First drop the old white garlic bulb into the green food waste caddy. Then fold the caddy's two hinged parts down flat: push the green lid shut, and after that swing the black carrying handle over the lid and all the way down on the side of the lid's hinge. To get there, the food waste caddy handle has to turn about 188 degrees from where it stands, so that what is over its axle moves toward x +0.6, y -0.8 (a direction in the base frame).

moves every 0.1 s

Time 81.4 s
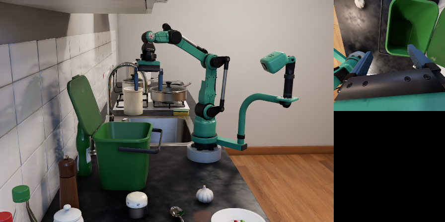C513 R484555550500597475404493474076

hold
R504505496499501501500
R511512489499502502500
R519521482498503502500
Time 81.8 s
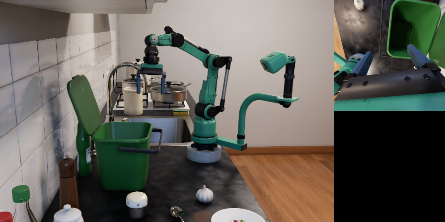C513 R487559547498596474403491476076

R526528477497504503500
R529531476496504503500
R529532475496504502500
R529533474496504502500
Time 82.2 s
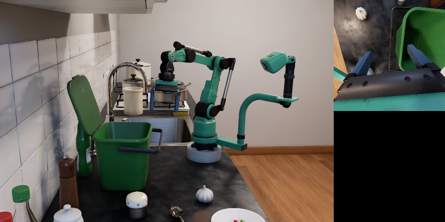C513 R499572536492595469403486482076

R528532475496503501500
R529534475496503499500
R529534475496503498500
R528534475496503498500
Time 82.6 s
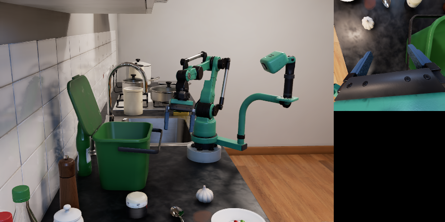C513 R512587525491593464402486488076

R528534475496503497500
R528535476496502497500
R527536476497502496500
R525537475497502495500
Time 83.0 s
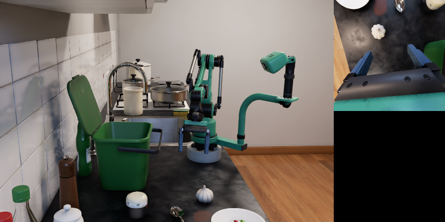C513 R523603515494591459401490492076

R523537475497502495500
R519533479498501495500
R512526484498501496500
R506516490
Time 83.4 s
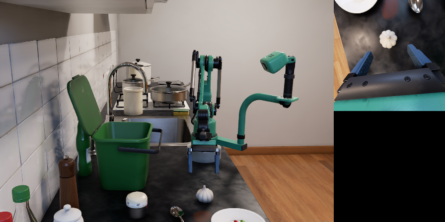C513 R530616506499590456400496495076

hold
R500501499
hold
hold
R500505497
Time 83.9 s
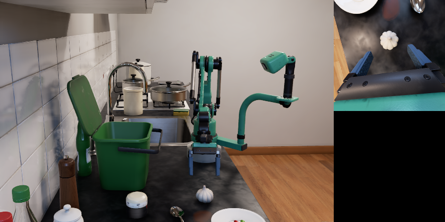C513 R531617506499590456400496494076

R500513492
R500519488500500499500
R500523486
R500523487499501499500
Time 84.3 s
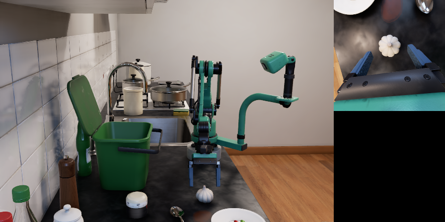C513 R531625500500590456400497495076

R500520489
R500516492
R500512494500500500460
R500507496500500500460
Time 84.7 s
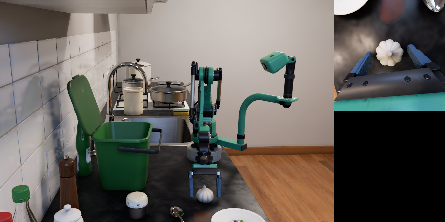C513 R531632497500590455400498495076

R500504497500500500460
R500503498
R500501500500500500460
R500501500500500500490
R500501500500500500490
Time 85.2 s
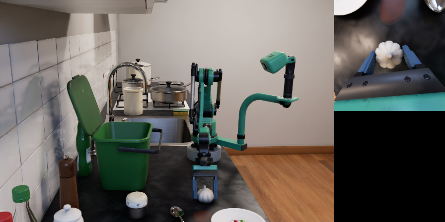C513 R531633497500589455400498495054

R500501500500500499490
hold
hold
hold
R498493501
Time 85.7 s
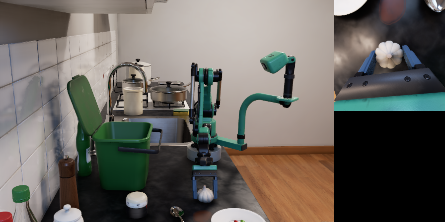C513 R531632497501589455400498495054

R495483502500501501500
R490473504500501502500
R486467506500502503500
R481460508500503503500
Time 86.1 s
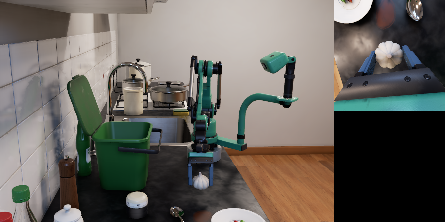C513 R526620499497590456400495498054

R477457509500503504500
R475456510500503505500
R473457511501504505500
R471458512501504504500
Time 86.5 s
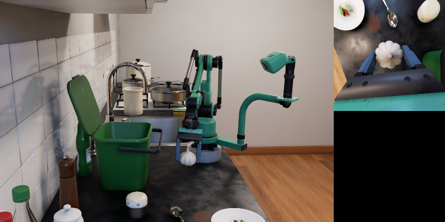C513 R515601503489590457401489503054

R469459513501504504500
R467461513501505504500
R464463514501505505500
R461467515501505505500
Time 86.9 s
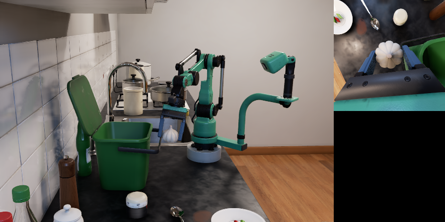C513 R500585509481589459402483509054

R458473516501505504500
R455480518502505504500
R454487518502504504500
R455497518502504504500
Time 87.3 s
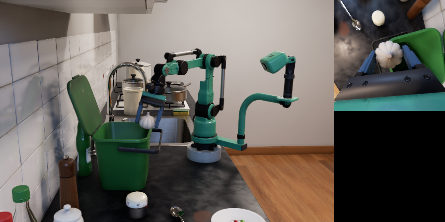C513 R481577517474589463404478515054

R457506518502505503500
R466512516501504502500
R477514512501502501500
R489510506501501501500
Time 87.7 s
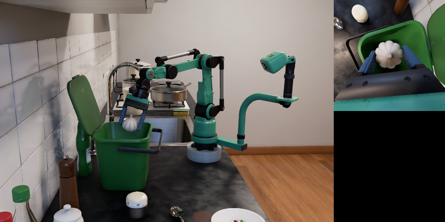C513 R468582523470589466405475519054

hold
hold
hold
R496513505501501500500
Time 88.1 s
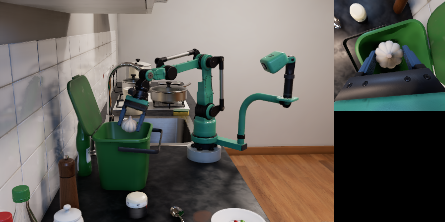C513 R468583523469589466405474519054

R491528510
R488540514502502500500
R487546516503503500500
R488549517503503500500
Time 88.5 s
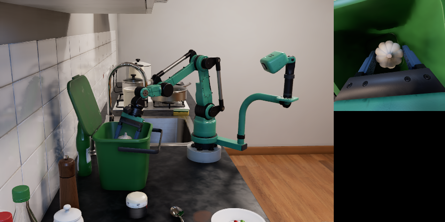C513 R462601529468590470406474522054

R490547517502503500522
R492540514502502499500
R494529510502501499500
R497515505501501500500
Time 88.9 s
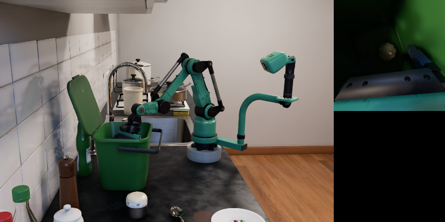C513 R459616535468591473406474524076

hold
R500501500
R500500500
hold
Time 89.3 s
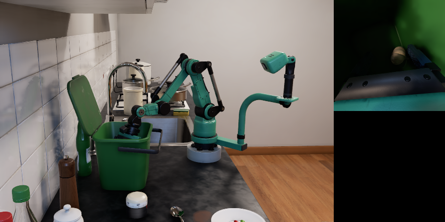C513 R459617535467591473407473524076

hold
hold
R500487505
R499474511500501501500
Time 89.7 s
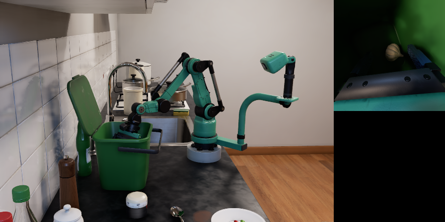C513 R459613536467591473407473524076

R498463516500502502500
R497456520500502502500
R496454524500502502500
R494455526500502502500
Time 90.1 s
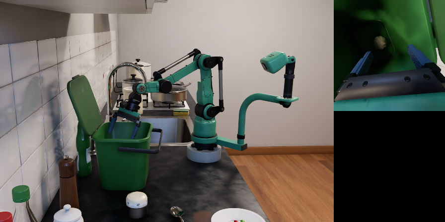C513 R458594545464590474408471527076

R491455530500502503500
R489458531499502503500
R486460534499502503500
R482464535499501503500
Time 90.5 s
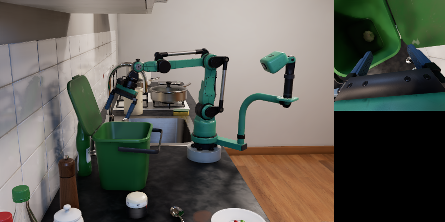C513 R452576559460588474410467530076

R476467533499500503500
R470471527498500503500
R465475517498498503500
R462478505497497504500
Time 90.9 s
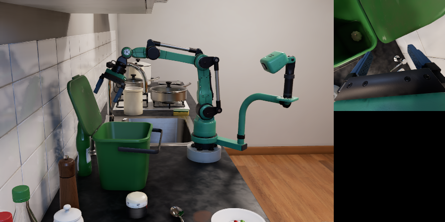C513 R439564569457585471411465529076

R462480490496495504500
R463481479496494504500
R472485475496495504500
R484489477497496503500
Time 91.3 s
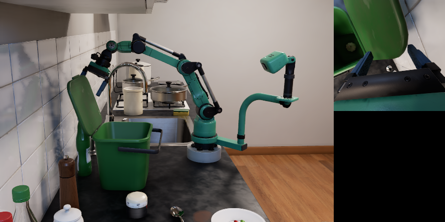C513 R426557560455581463411462524076

R492494486
R497498495499499501500
hold
hold
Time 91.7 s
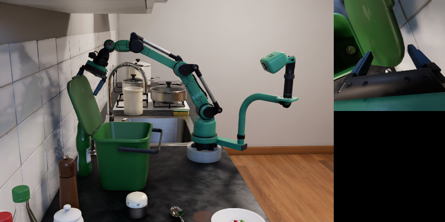C513 R425556558455580461411461523076

R510495500502500502495
R521490500504500504485
R531489500505500506500
R539490501507501507485
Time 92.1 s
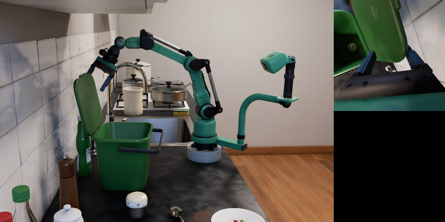C513 R435552558449579466414453521052

R545494501508501508500
R547500500508500509489
R547507499507500509500
R546513499507500510500
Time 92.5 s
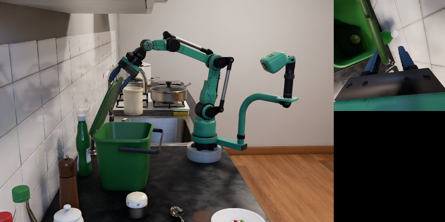C513 R455553558438575475421440516038

R542519498508500510500
R540526497509499510500
R536531496509498510500
R533534496509498510500
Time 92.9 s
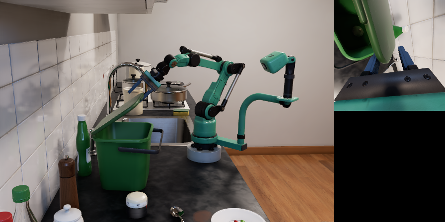C513 R471565557427566483432427506038

R529534496509498509500
R524531497508499507500
R522526497506499504500
R522520497505499502500
